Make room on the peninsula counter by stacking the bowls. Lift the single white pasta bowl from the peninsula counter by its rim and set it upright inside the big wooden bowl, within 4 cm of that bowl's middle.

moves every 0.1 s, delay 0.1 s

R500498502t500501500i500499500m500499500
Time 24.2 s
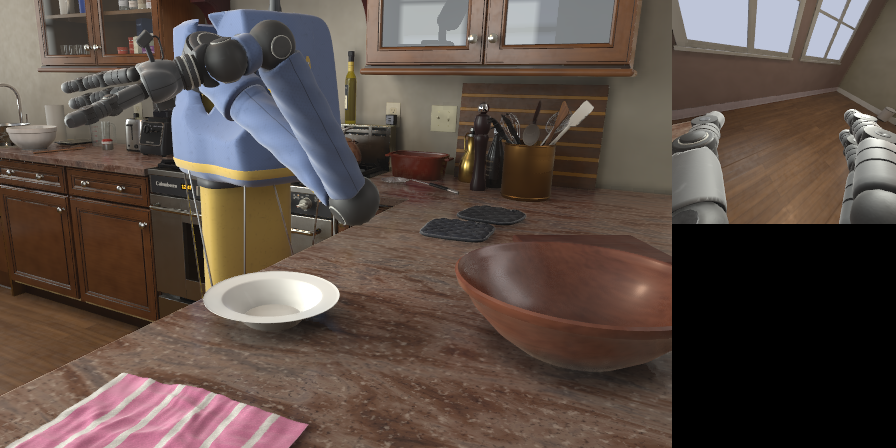C515 R391512487411529465459482589152t500408677i515590678m485590678e510569573

R502499500500499499500t500509500i500491500m500491500
R505500497500498496500t500512500i500488500m500488500
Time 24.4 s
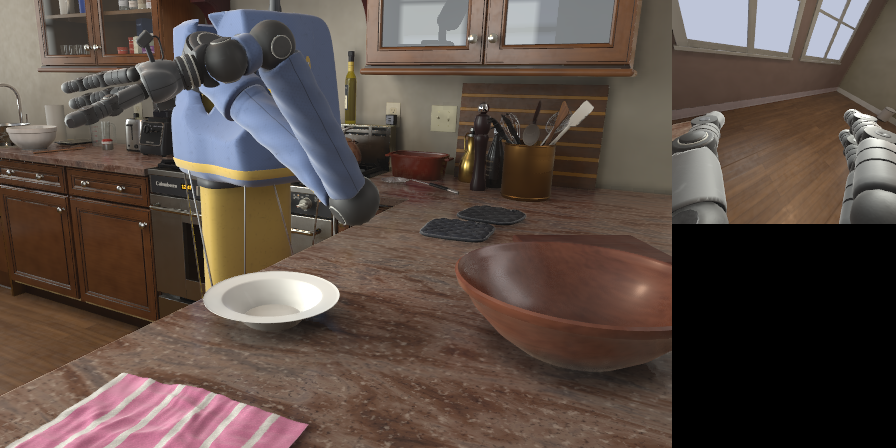C515 R392512487411530465458482589152t500411677i515587679m485587679e510569573

R511503493501495492500t500511499i500489499m500489499
R516507489502492488500t500508499i500490499m500490499
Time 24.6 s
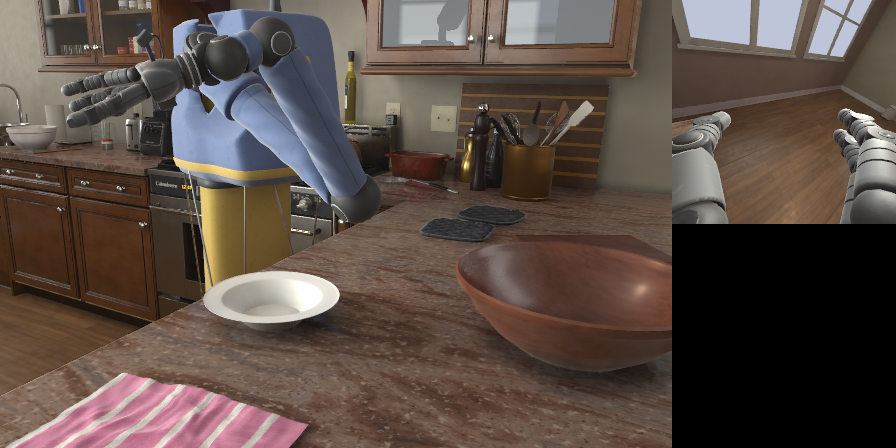C515 R394513485414534462455484588136t500420677i515578678m485578678e512565572

R518511486503490486500t500507500i500489500m500489500e524458494
R519513486503490484500t500506500i500488500m500488500e529448496
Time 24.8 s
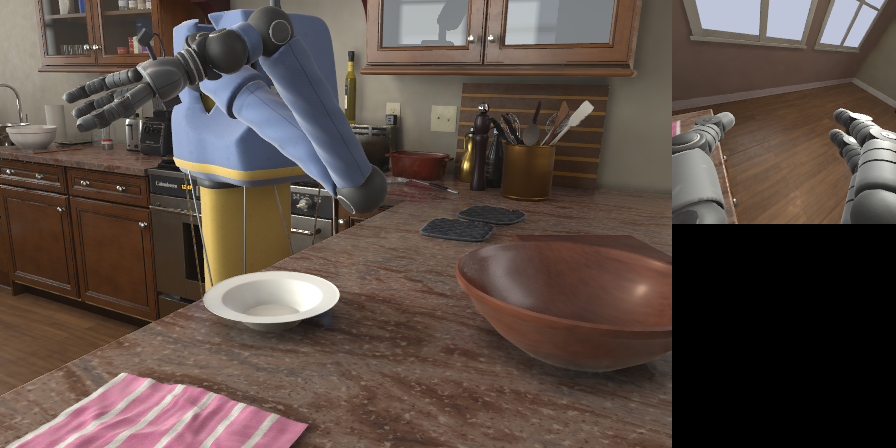C515 R398516482421544457447487584125t500424677i515572678m485572678e517557571

R519515487503490483500t500506500i500488500m500488500e524448493
R518516488503489483500t500507500i500488500m500488500e523445494
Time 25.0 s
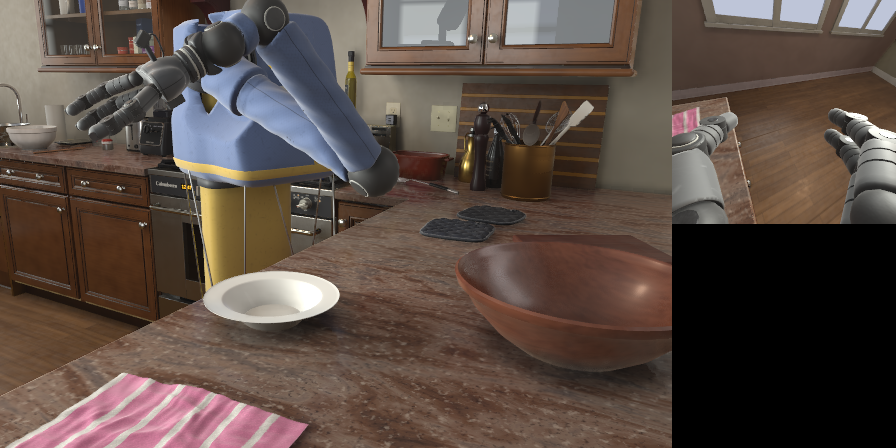C515 R402520478430554453440492580114t500428677i515564678m485564678e522546570

R517519489503489483500t500508500i500488500m500488500e519446493
R518520491503489483500t500508500i500488500m500488500e515447492
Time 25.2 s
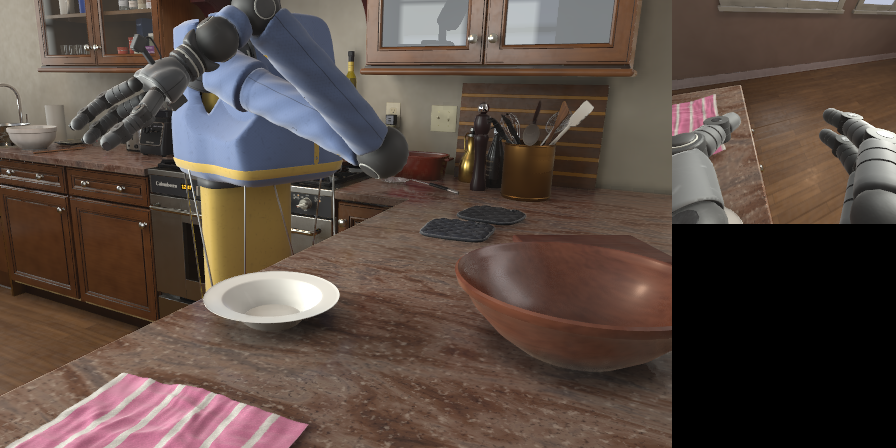C515 R406525475441563449433497574102t500433677i515557678m485557678e527534569

R516521494503489483500t500509500i500488500m500488500e512447490
R516522496503489483500t500509500i500488500m500488500e511439490
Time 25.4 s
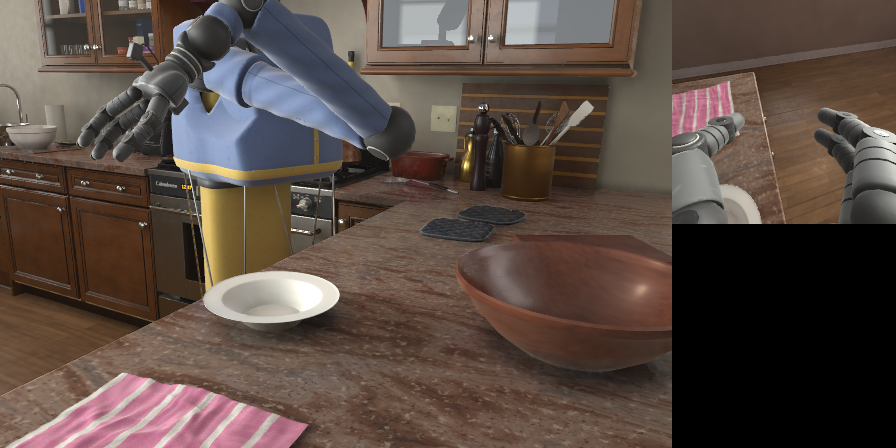C515 R410530473453570446428504569090t500438677i515550678m485550678e529523567

R516524498503489483500t500510500i500488500m500488500e507433489
R516524501503489483500t500510500i500488500m500488500e501429486
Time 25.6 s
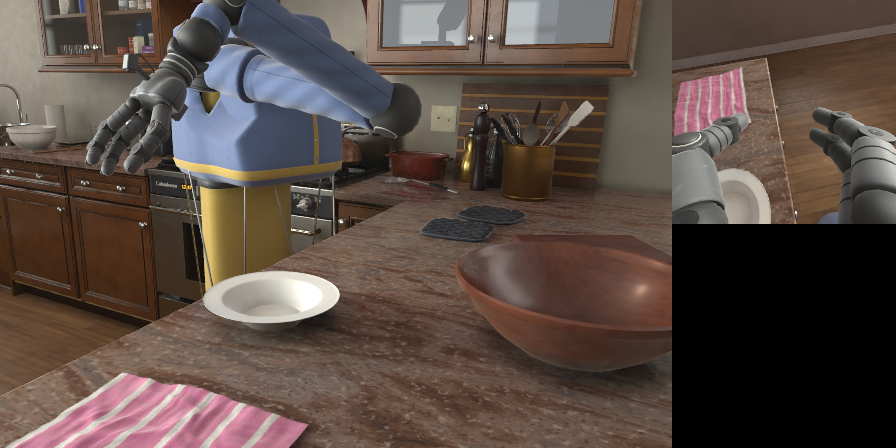C515 R414536472466576445423512563077t500443677i515543678m485543678e531509565

R514524504503490483500t500510500i500488500m500488500e494428481
R513525507503490483500t500512500i500488500m500488500e486429477
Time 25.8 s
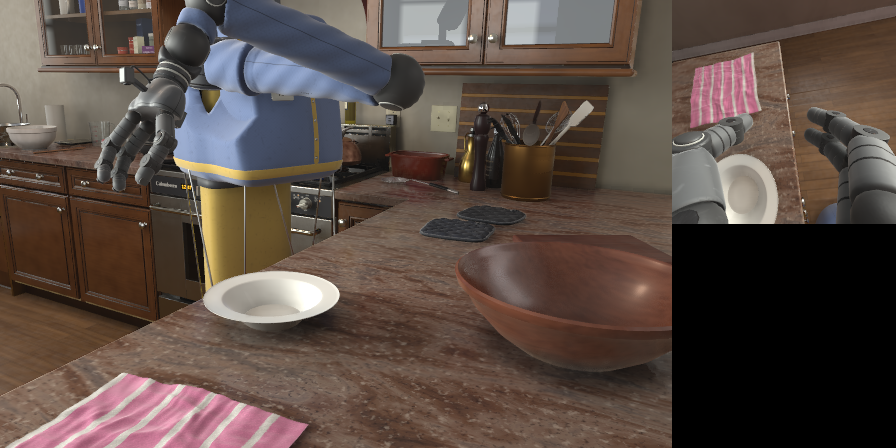C515 R417541473480580444421520557064t500450677i515536678m485536678e531494562

R512525509503489484500t500512500i500488500m500488500e476427472
R512525511504489484500t500512500i500495500m500495500e467426468
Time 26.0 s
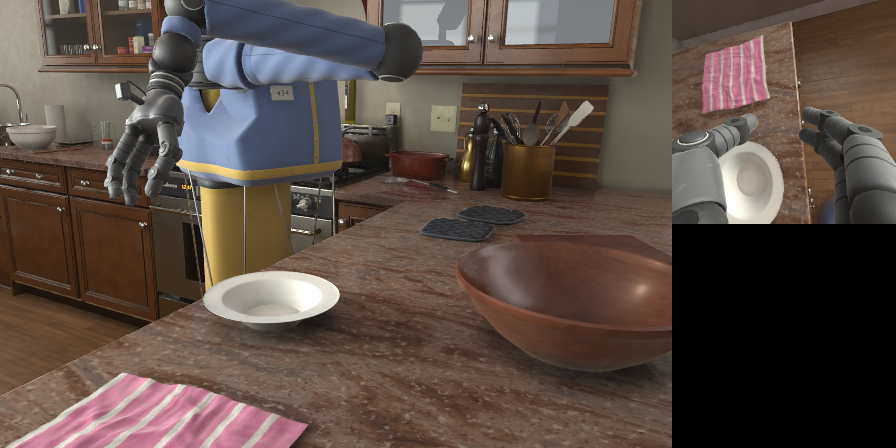C515 R420547474494583445419528551049t500457677i515529678m485529678e526478557

R510524514504490483500t500512500i500495500m500495500e457427463
R509524516504490483500t500512500i500497500m500497500e445429459
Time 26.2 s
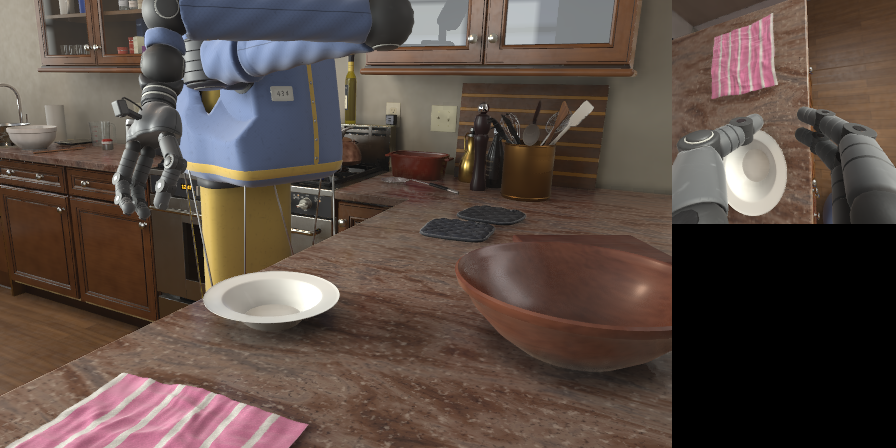C515 R423553477507584447419536546040t500464677i515526678m485526678e518463550

R509523517503489484500t500501500i500499500m500499500e434434457
R508520518503490485500t500507498i500492498m500492498e428444459
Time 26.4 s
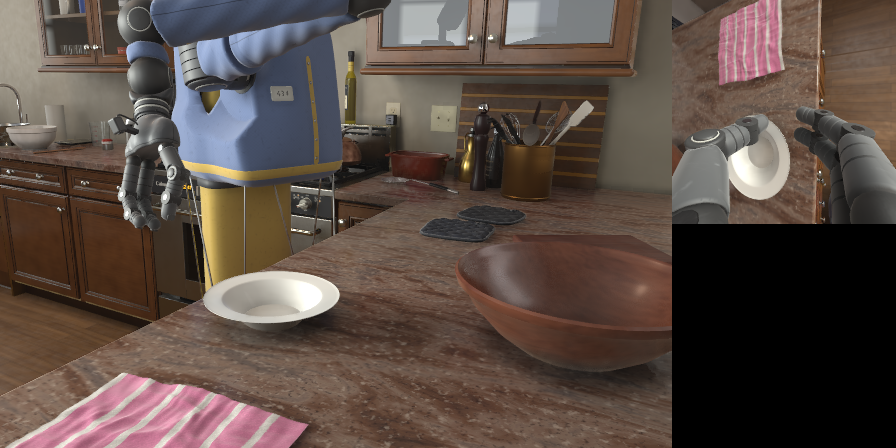C515 R425558480521584449420545541032t500470677i515524678m485524678e505448541

R506519518503490485500t500506500i500499500m500499500e426459458
R505518518504491486500t500510498i500495499m500495499e423468461
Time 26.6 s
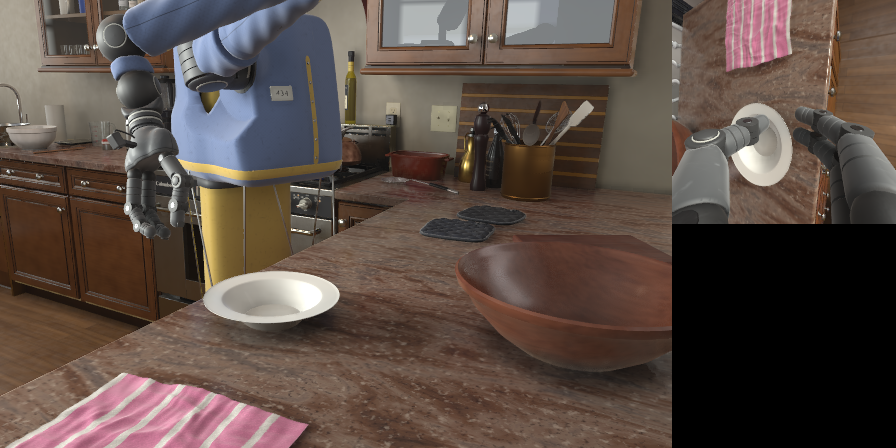C515 R427563483533581453423553536026t500473676i515521677m485521677e490438533

R504517518504491487500t500500501i500502501m500502501e420473465
R504517519503491487500t500500501e417480467
